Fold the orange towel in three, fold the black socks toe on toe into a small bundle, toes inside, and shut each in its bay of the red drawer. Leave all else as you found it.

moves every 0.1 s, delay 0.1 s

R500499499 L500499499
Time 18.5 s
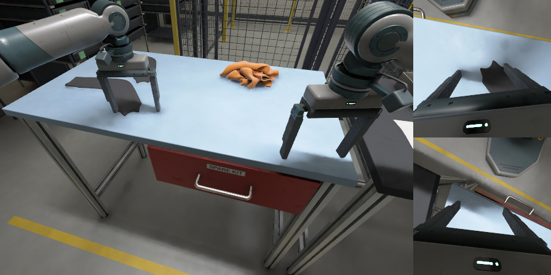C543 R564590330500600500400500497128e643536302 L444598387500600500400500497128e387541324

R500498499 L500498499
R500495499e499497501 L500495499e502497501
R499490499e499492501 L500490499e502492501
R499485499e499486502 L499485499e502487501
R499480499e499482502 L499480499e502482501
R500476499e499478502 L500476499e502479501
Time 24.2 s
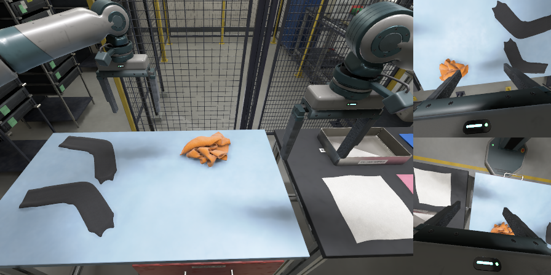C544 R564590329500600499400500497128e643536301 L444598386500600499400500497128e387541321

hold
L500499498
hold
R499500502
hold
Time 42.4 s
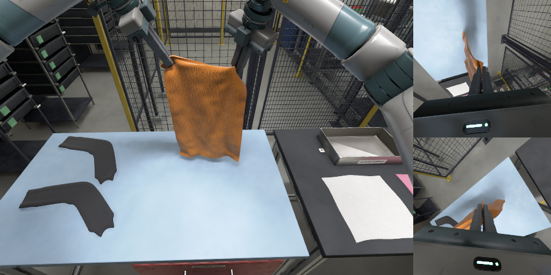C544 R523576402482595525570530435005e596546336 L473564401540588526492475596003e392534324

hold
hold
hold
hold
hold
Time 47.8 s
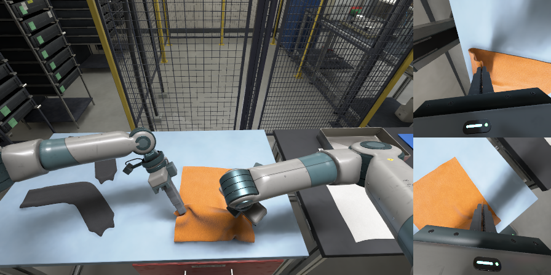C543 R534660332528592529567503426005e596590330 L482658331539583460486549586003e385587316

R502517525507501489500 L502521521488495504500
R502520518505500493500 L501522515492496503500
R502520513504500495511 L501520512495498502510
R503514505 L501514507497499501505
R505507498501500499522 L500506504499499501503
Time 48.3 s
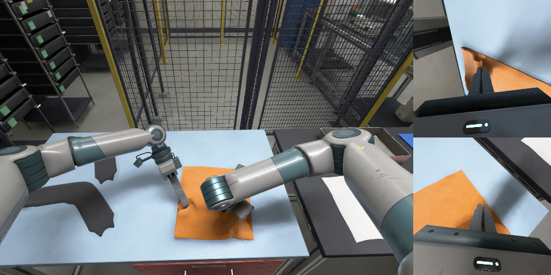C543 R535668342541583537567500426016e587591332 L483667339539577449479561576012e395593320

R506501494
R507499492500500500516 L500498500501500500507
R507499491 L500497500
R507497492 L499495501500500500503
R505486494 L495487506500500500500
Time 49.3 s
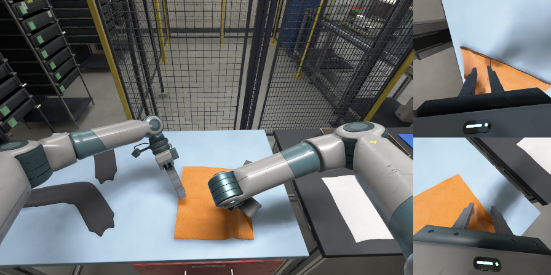C543 R539660341536588532567500425052e599581332 L480660348539577449486559579031e396588322

R505493533479500524500 L500494532514523487500
R504494535479500525500 L501495532514524486504
R503495535479501526500 L500495532514524486500e526495512
R503495535479501526500 L499495532514524487504
R503495535479501526500 L499495532515524487500
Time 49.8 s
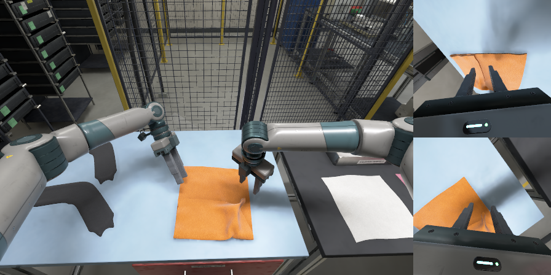C543 R540658354506600505566499425052e616576325 L479657360538579451522543587040e403588326

R503495535479501526500 L499496532515524487505
R503495534479501526500 L500496531515524487500
R502495533480501525500 L500496530514523488504
R502496529482501522500 L500496527513521489500
R501496525485501519500 L499496524511519491500
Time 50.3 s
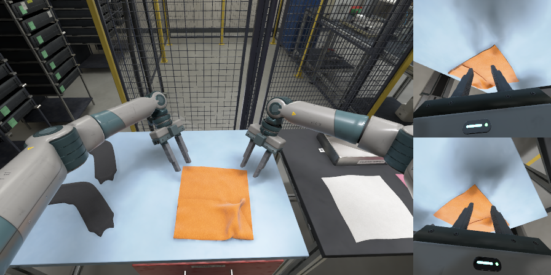C544 R542656370468591472565499424052e616580323 L479656375537581455559517579053e415585330

R501496521487500516500 L498496521510517492500
R500497514491500511500 L499497513507512495500
L499498506
hold
hold
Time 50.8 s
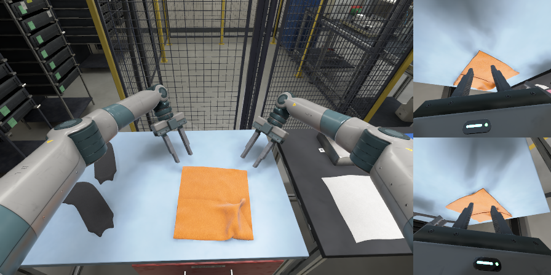C544 R543655378449574456565500424052e603586328 L479655383536583457577500564053e426583333

hold
R500499499500500500500
hold
L499499498
L498499497
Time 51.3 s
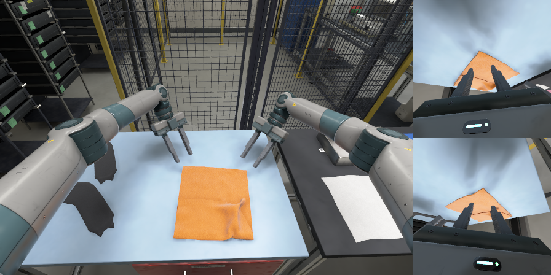C544 R543655379449574457565500424052e603586328 L479655384536583457577500564053e426583333

hold
hold
hold
R497499491503500498487 L502500489502499500487
R495500482505501495500 L504500480505499500500e465504492
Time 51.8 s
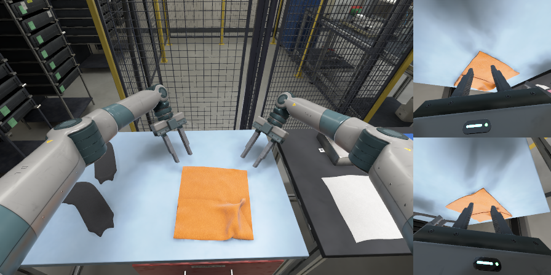C544 R543655379449574457565500424052e603586328 L478655384536583457577500564053e425583333

R493499475507501494500 L504499472506499500500e454505487
R492498473507501494500 L505498469507499499500e457503487
R492499474507500494500 L505499469506499499500
R492500472508500493487 L507500467507498499486
R490501465510500491500 L509501460509498499500
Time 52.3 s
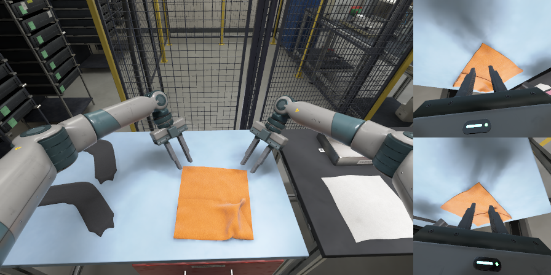C543 R540656369456583465564502423027e617584322 L481655372536587466576494565027e404585327

R488500458512501489500 L510501451511498500500
R486500450513501487486 L512500443513498500487
R484500444515501486500 L513500436514497499500
R483502441516501485488 L514501433515497499487e468507478
R484503442516501485500 L514505434515497499500e476509481
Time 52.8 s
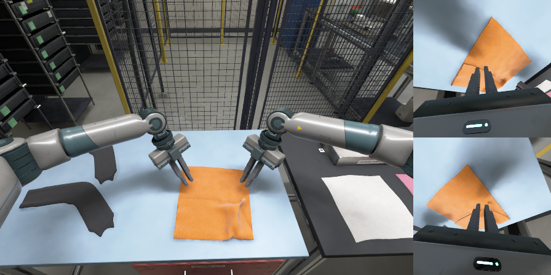C543 R535657352471594481564505423012e625580317 L485656353536592483573483566013e389587319

R485506451513501487500 L513510443513498499500
R490511466509500491500 L510519460508499499500
R495516481 L505529478504499499500
R498519492501500498500 L503536491
R500522497e496509500 L501534496
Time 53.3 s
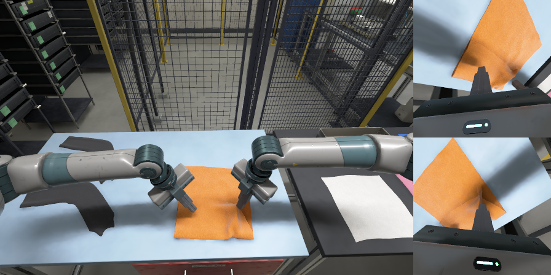C543 R530660334487599500564508424000e621582320 L490662332538593501571471564000e383593312

R500524498 L500521498
R502523499
R506519501 L499502499
R512513504
R518507506
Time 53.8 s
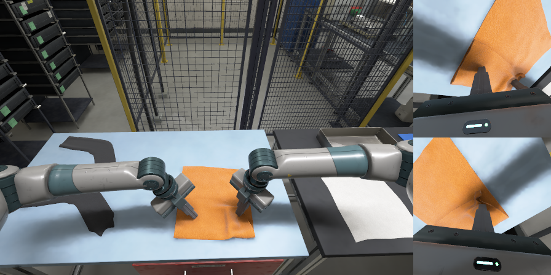C543 R531671333488599499564507424000e621587318 L491671331538592501570470564000e383598310

R521500507
R521492506
R517482507 L499500500
R512472509 L498496502
R509466516 L496487508
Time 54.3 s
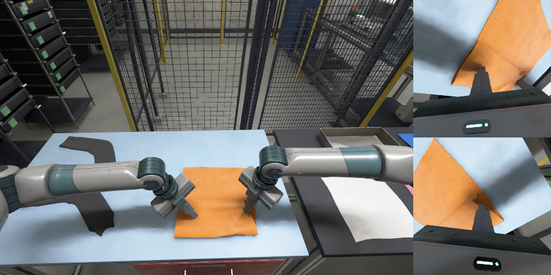C543 R538669336488599500564508424000e626584315 L491671331538592501570470564000e383598310

R508466529500500500500e503475506 L494472518
R508470541498500502510 L491461529498501500510
R508477548494500505509 L489459540495501500509
R507485549490499509523 L488467549491502500523
R504492547486499513500 L488479556486503500500
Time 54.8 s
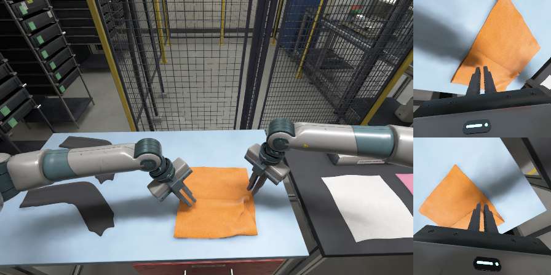C543 R542656349486599497564507423008e628575317 L488659340538592499571472565009e382589314

R502498542484499516515 L487490559484503500515
R500500536484500516500 L488496556484503500500
R499501531485499515500 L489499551485503500500
R499501527487499514515 L490500544487503500515
R499500521489499512500 L492500535489502500500
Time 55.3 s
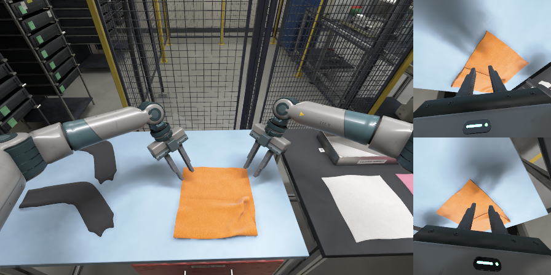C544 R543655368463589472564502423051e618580322 L482654367537589473574489566051e399584325

R499500517491500509500 L493500528492502501500
R499500514493500507500 L494500524493501501500
R499500514493500507500 L494500524494501501500
R500501513493500507500 L494501523494501501500
R499500509495500505500 L496500516496501501500
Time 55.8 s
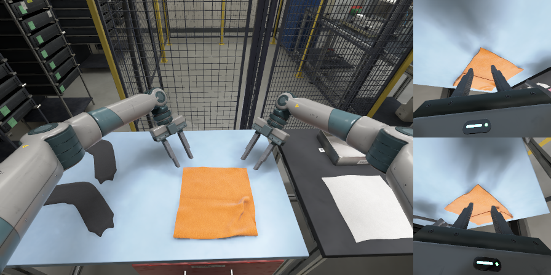C544 R543655376452579461564501424053e609583326 L479655379537584461576497565053e414583330

R499500504
L498499500500500501500
hold
hold
R500499499500500500500
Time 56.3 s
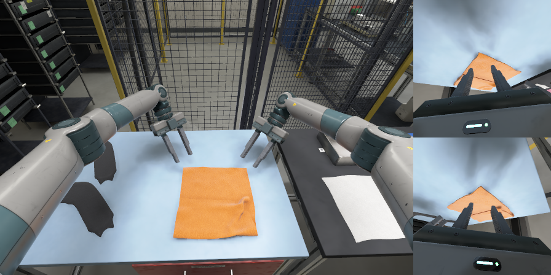C544 R543655379449575457564500424053e604585328 L478655383536583458576500565053e424582333

L500500499
R498504499500499500500 L501505497500499500500
R493516499500497500500 L505517491500497500500e501509497
R490528498500495500500 L507528486500495499500e496517494
R487533497500494500500 L508534484500494499500e495521493
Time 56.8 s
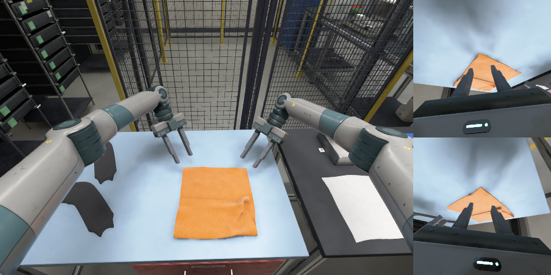C544 R542657379449574456565500424053e601586329 L479657383536583458576500565053e424583332

R488531496 L507533486500495499500
R489527494501497499500 L508529488500497500500
R493521493 L507522491
R496512495 L505512494
hold
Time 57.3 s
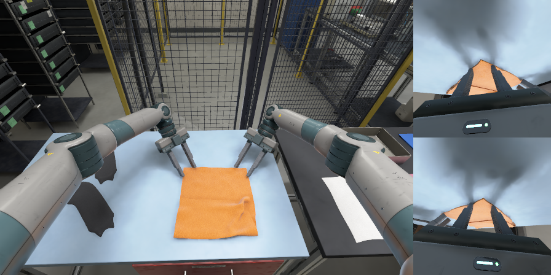C544 R538671377452574453570500429053e591592330 L483671378539583460572500570053e422591329

L500505497
hold
hold
R498504496500500500490 L501505497500500500490
R497504495500500500490 L503505496500500500490
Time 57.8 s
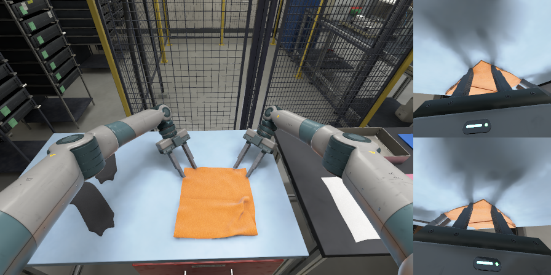C543 R538671378453574453570500429053e589593332 L483671378540583460571499570053e423592330

R495504495500500500490 L504505495500500501490
R494504496501501500490 L504504494499500501490
R494504495501501501490 L504504493499500501490
R495504495501500501490 L503504493499500501490
R495504495501500501490 L503504494499500501490
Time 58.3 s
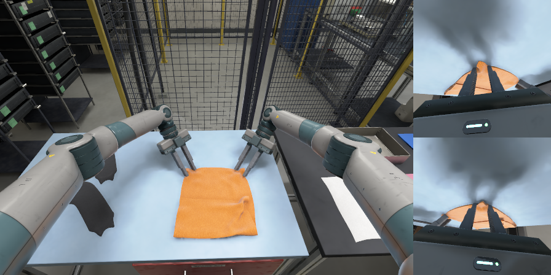C543 R536671377453574453570499428034e590593331 L485671378540583461571499570032e422592330

R494504495501500500490 L503504494499500501490
R494504495501500500490 L503504494499500501490
R495504495500500500493 L503504494500500501493
R496504496500500500493 L502504495500500500494
R497503497 L501503496
